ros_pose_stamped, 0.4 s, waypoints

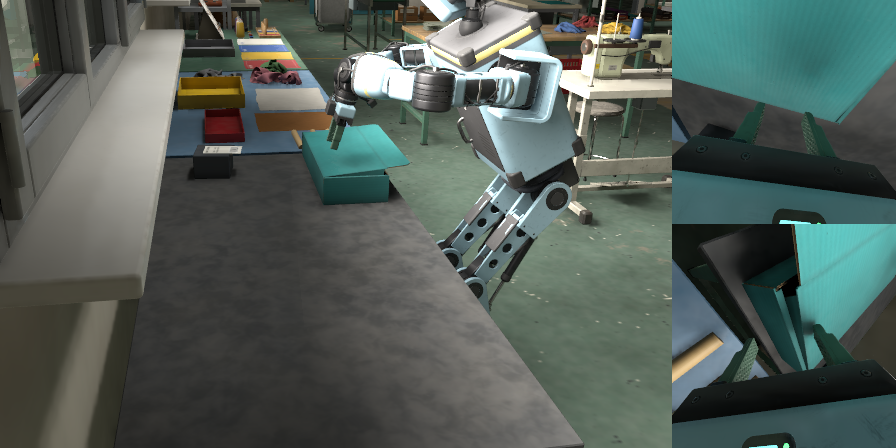R 470 -243 80, 26 58 -77, 8 78 62, 78. L 551 118 149, 25 -8 -96, 0 100 -8, 52. Base. Camera 893 1990 710, -17 -90 -40, -98 18 2
right_pose: {position: {x: 0.4700, y: -0.2431, z: 0.0799}, orientation: {x: 0.078, y: 0.938, z: 0.320, w: 0.110}}
right_gripper: {position: 0.0781}
left_pose: {position: {x: 0.5506, y: 0.1179, z: 0.1493}, orientation: {x: -0.007, y: 0.991, z: -0.040, w: 0.128}}
left_gripper: {position: 0.0523}
base: {forward: 0.0000, left: 0.0000, turn_left: 0.000}

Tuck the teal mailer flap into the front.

right_pose: {position: {x: 0.4701, y: -0.2432, z: 0.0795}, orientation: {x: 0.078, y: 0.938, z: 0.318, w: 0.110}}
right_gripper: {position: 0.0777}
left_pose: {position: {x: 0.5678, y: 0.0505, z: 0.1261}, orientation: {x: 0.003, y: 0.991, z: -0.002, w: 0.131}}
base: {forward: 0.0000, left: 0.0002, turn_left: 0.000}
